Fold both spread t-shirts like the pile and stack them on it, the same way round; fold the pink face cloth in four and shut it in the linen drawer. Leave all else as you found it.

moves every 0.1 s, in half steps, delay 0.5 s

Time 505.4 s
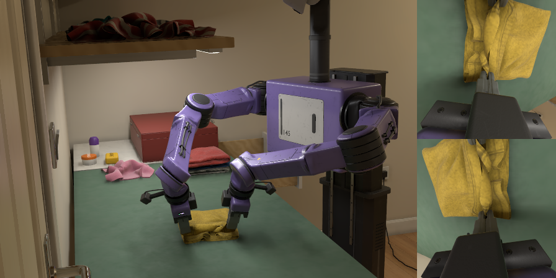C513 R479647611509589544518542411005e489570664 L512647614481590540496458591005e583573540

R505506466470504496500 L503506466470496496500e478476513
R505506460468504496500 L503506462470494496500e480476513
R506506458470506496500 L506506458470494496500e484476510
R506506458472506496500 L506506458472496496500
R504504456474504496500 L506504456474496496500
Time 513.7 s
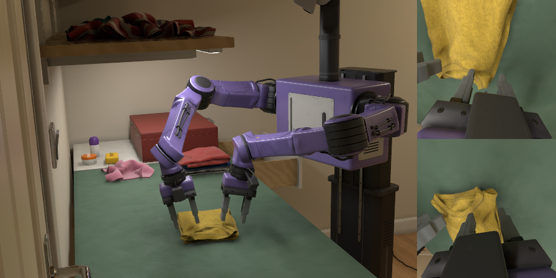C513 R480643610521598503403521488049e490558683 L513643614479598498597521512048e578568554

R502520500 L500520500e497518504
R504512501500500500495 L498512500500500500493
R504506501500500500500 L496506499
R504504501500500500496 L494504499500500500492
R506502501500500500494 L494504499
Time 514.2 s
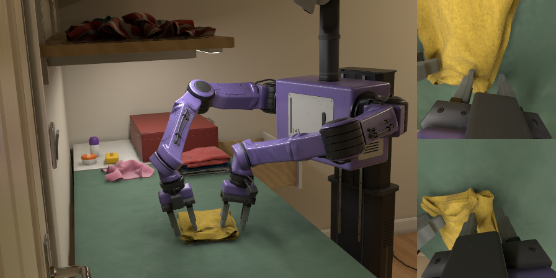C513 R479649610521598503403521488043e490562682 L513649614480598497597521512048e577571555

R504502501500500500492 L494504499500500500496
R504504501 L494504499
R504504501500500500496 L494504499500500500493
R504504501 L494504499
R504504501500500500494 L496506499500500498495
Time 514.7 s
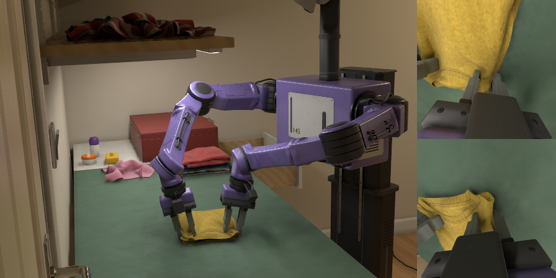C513 R480652611521598503403521488027e491563682 L512652614479598497597521512029e576573555

R504506501 L494506499
R504506501500502500496 L494508499500500498494
L494508499
R504508501500500500496 L494508499500500500497
R504508501 L492508499
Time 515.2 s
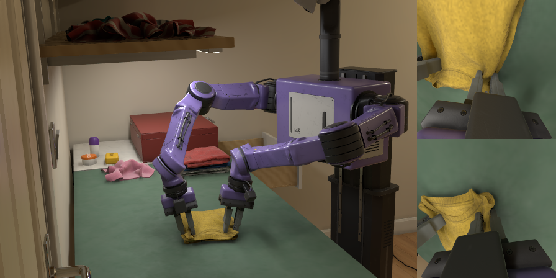C513 R481652611521598503403521488018e490562682 L511652614479598497597521512019e576573556

R506512501 L492510497
R506512501502500500500 L492510497
L492510497
hold
hold
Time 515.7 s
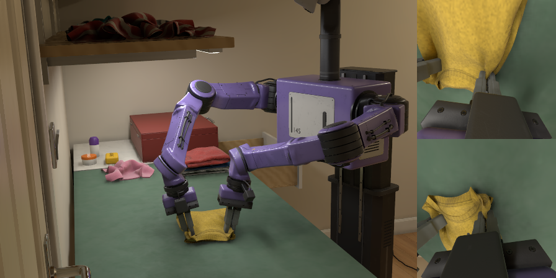C513 R482651611521598502403521489007e490562682 L510651614479598497597521512007e576573556

R504510503
hold
hold
hold
hold
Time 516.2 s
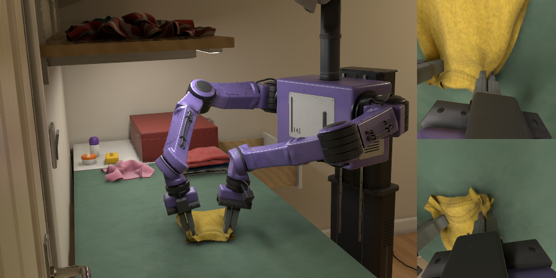C513 R482651611520598502403520489007e490561682 L509652614479598498597521512007e575574556

hold
R500488502 L498486500
R497464504500500498500e496482514 L499464504e504482499
R495446507501500496500e495472522 L501446506500500502500
R494434511e493470521 L503436510500500502490
R496430516501500496500 L502430514
R500430518 L501430518500500502500
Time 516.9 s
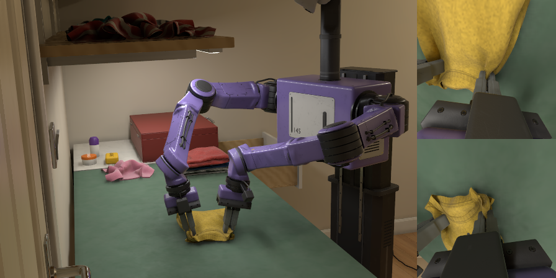C513 R483651611520598502403520489006e490561682 L509652614479598498597521512007e575574556

R499430522 L499428522
R498430526 L500428526500502502500e495460507
R498428530501500496500 L502428531e492462511
R500430530 L502432533500500502500e490464515
R501448524 L501450524
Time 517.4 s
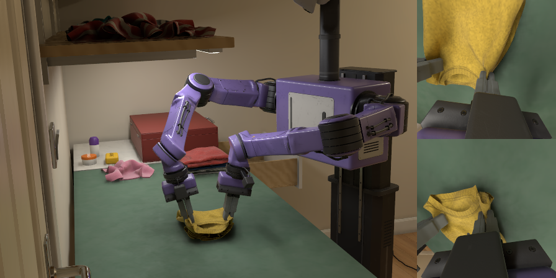C513 R482641613522598502403522489006e489556686 L510641616478597498597522512004e576569556

L500472514
hold
hold
R500500500502500500500
R500500500
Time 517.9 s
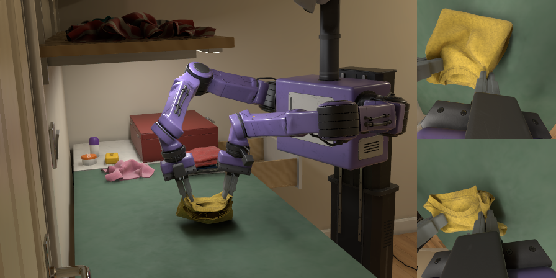C513 R482627618523597502403523488006e489548693 L510627621476597497596524512004e575560558

hold
hold
hold
hold
hold
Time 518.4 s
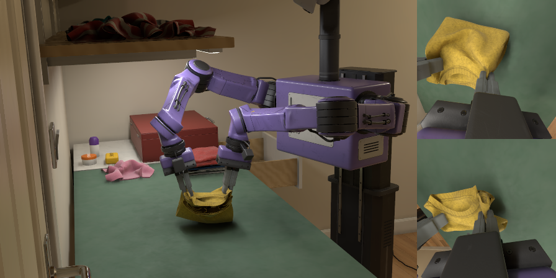C513 R482624619524597503404524489006e489546695 L509624622476597497596524512004e574558558

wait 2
R503478510 L503478510498502502500
R503458521 L505458521
R508440531 L512440530
R515436536e502466547 L517436535e496460516
R521436535 L523436536e498462514
R526440534500500498500 L527438536
R530442534 L530444534
R534446535 L532446535
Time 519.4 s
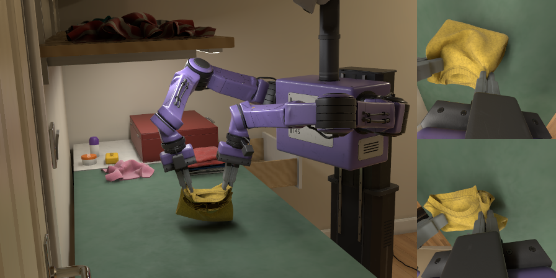C513 R482619621524597503404524489006e489543698 L510620625476597497596525511004e573554560

R534448535 L534450533
R534454531 L532456531
R525468522 L525468522
hold
hold
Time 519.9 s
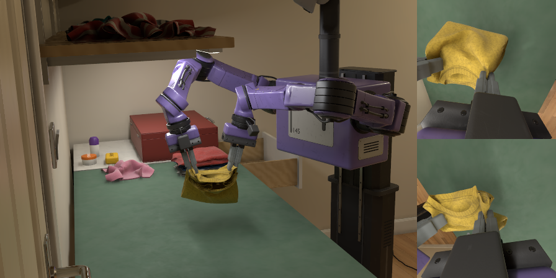C513 R486609628524597503404524489006e490537705 L515609631475597497596525511004e573548562

hold
hold
hold
hold
hold
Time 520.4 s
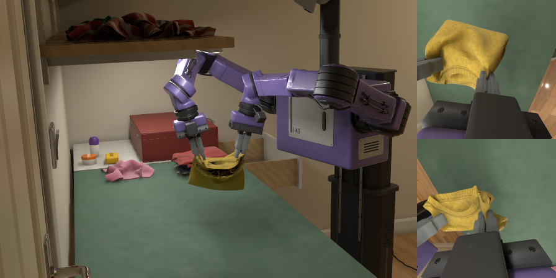C513 R492601632524597503404524489006e492532712 L520602636475597496596525511004e575541565

B498500500
B490500500
B476500500
B461500500
B449500500
B443500500
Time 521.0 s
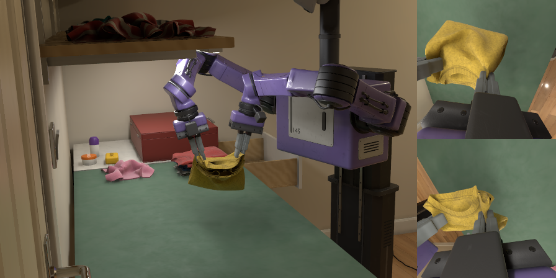C513 R492601632524597503404525489006e492532712 L520601636476597497596525511004e575541565

B442500500
B446500500
B454500499
B466500499
R496502497500500500500 B480500500
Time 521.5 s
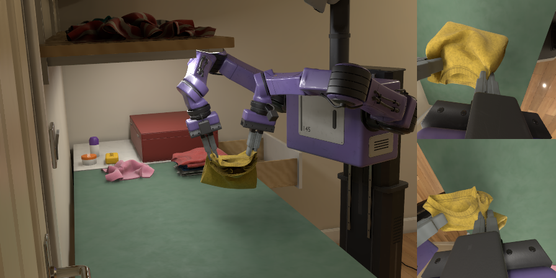C513 R504602640525597503404525489006e505532720 L532602644476597497596524511004e587541573

B493500497
B497500487
B495500473
R499498504 L499500504 B491500458
B489501446
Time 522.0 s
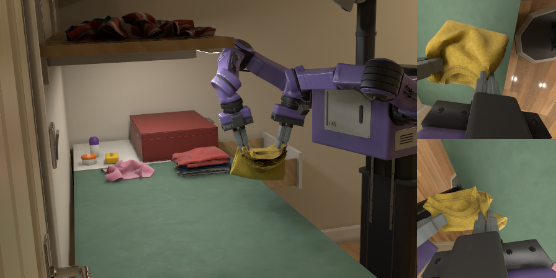C513 R527601655524597503404524489006e527532734 L555601659475597496596525511004e609541587

R503496508 B486501436
L500500502500502500500 B485501430
Le498508498 B484501426
B484501425
L502498502 B484501427
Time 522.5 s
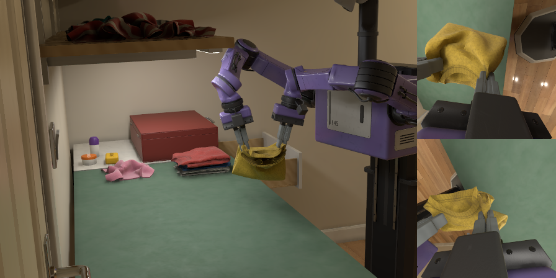C513 R526602667525597501403525497006e537532749 L555602668476597499597524502004e601541594

B485501431
B486501439
L500500498 B489501450
B492501462
R499500496 L499500496 B495500476
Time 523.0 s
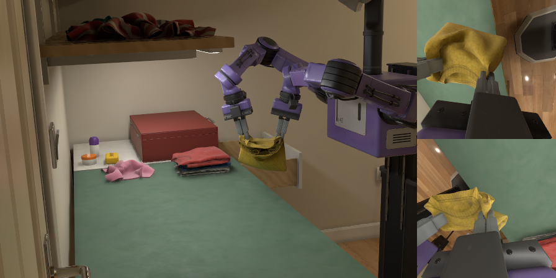C513 R530602702524597494406524523006e562532779 L558602695476597506594524476004e582542611

L499500496 B498500489
R499500496 L499500496 B503500489
B509500475
B516500457
R497502506500502500490 B521499443
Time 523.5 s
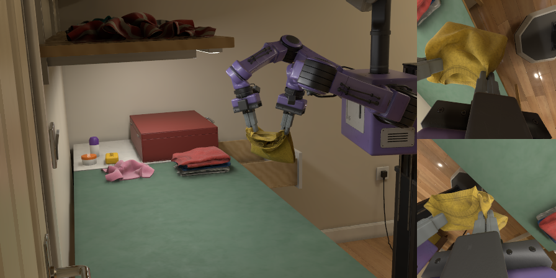C513 R539601725522597490412524540006e580532792 L564602713477597510588525459004e574541624

B524499435
L499500504 B525499433
B524499437
B520499446
B515500461
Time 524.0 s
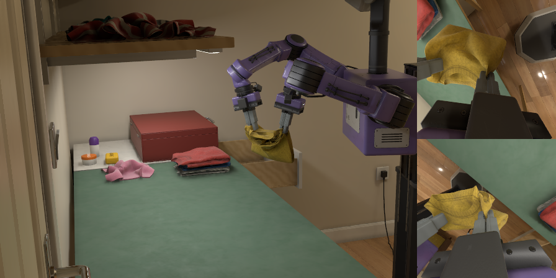C513 R538601733521597488415524547006e585532798 L563601720478597512584525452004e565542630

B508500479
L503498496 B507500495
R501498494 L503498494 B517500505
B533500510
B546501511
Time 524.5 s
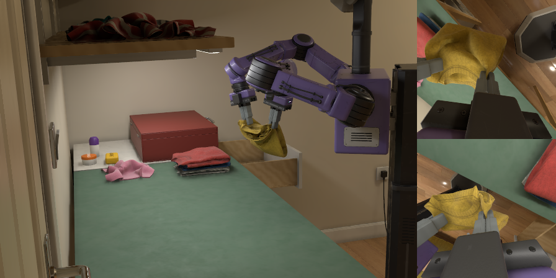C513 R536602761518597483428524565005e597532813 L557602742482597516571524434004e539541654

L485506504 B552501513
B551501511
B542500508
B528500506
hold
